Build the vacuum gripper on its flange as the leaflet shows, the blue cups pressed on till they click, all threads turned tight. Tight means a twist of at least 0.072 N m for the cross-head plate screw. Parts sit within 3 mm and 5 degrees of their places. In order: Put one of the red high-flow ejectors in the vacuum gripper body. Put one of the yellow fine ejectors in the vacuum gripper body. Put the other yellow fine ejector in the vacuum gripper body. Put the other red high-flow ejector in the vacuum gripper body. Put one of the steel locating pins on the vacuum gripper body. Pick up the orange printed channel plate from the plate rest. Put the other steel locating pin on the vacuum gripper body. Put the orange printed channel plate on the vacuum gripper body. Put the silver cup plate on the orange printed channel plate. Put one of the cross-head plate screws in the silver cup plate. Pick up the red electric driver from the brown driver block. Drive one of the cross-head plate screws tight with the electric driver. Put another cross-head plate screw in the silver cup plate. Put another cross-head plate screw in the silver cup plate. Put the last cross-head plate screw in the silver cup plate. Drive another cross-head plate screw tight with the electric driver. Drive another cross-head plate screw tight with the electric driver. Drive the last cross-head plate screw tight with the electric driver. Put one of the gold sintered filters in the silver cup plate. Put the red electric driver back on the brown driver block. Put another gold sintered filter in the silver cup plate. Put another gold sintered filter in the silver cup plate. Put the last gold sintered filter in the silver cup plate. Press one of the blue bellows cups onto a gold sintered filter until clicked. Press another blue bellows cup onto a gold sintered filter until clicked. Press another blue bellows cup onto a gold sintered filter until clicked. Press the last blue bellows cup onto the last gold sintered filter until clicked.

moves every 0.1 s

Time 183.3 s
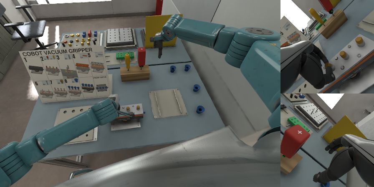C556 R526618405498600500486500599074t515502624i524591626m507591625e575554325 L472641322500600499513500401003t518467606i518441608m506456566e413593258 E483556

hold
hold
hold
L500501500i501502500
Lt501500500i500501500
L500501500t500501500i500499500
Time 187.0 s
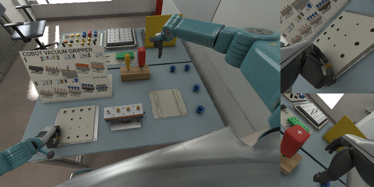C556 R526618405498600500486500599074t515502624i524591626m507591625e574554325 L397665293500600500513500401008t517470606i518437608m506457574e376573216 E483556

Li501505500
Li501505500
Li500505500
Lt500501499i500501499
Lt500499498i500501498m500500497
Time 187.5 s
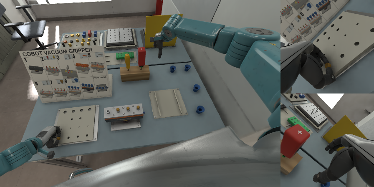C556 R526618405498600500486500599074t515502624i524591626m507591625e574554325 L397666293500600500513500401005t517469606i518441608m506457574e376573216 E483556

L500498500t501499498
L500485500t501497499i501503499m500500497
L503470502m500500497
L514464507m500500497
L528466512i500503499m500500497
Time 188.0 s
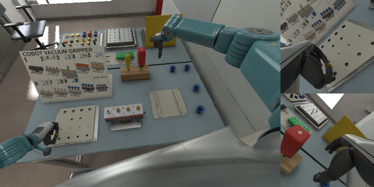C556 R526618405498600500486500599074t515502624i524591626m507591625e575554325 L401653295500600500513500401003t518467606i519441608m506457569e374568215 E483556

L538473516
L544480519m500499498e508515522
L547483520e512519527
L547483521e515521530
L547484521e518521532
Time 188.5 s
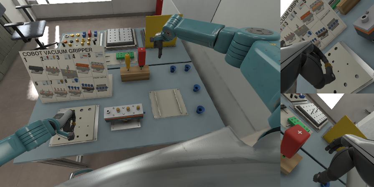C556 R526618405499600500486500599074t515502624i524591626m507591625e575554325 L425643305500600500513500401004t518467606i518441608m506456566e379576227 E483556

L547484520e522521534
L548484520e525520535
L548486520e529518536
L547490521e532516536
L545494520e534514533
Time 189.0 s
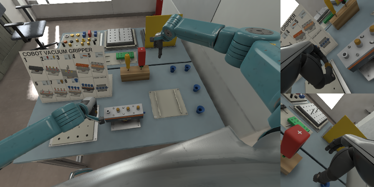C556 R526618405498600500486500599074t515502624i524591626m507591625e574554325 L450636316500600500513500401004t518467606i518441608m506456566e393586245 E483556

L538499516e530511526
L528503511
L514502506501500500500
L504500502
hold
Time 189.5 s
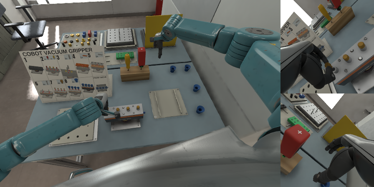C556 R526618405498600500486500599074t515502624i524591626m507591625e574554325 L460636320500600500513500401004t518467606i518441608m506456566e403590254 E483556

hold
L499504500
L499507500
L499507499
L500504499
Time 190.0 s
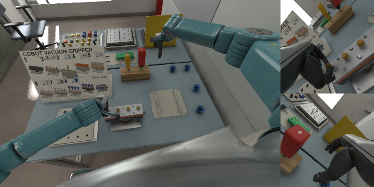C556 R526618405498600500486500599074t515502624i524591626m507591625e574554325 L460639320500600500513500401004t518467606i518441608m506456566e403590253 E483556

L500504500
L500505500
L500506499
L500507499
L500505499
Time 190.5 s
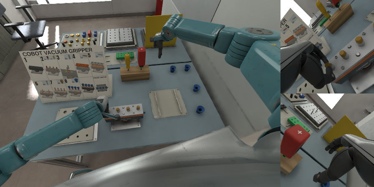C556 R526618405498600500486500599074t515502624i524591626m507591625e574554325 L460642320500600500513500401004t518467606i518441608m506456566e403591252 E483556

Lt499499500i501504498
L500500500
hold
hold
Lt500499500i500501500
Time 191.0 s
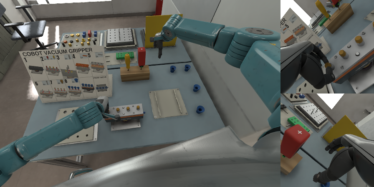C556 R526618405498600500486500599074t515502624i524591626m507591625e574554325 L460642320500600500513500401004t518467607i519441608m506456566e403591252 E483556

L500501500t500501500i500499500
Li500498500
Lt501502500i500498500
Lt500503501i499497500
Lt500506501i499494500m500500501
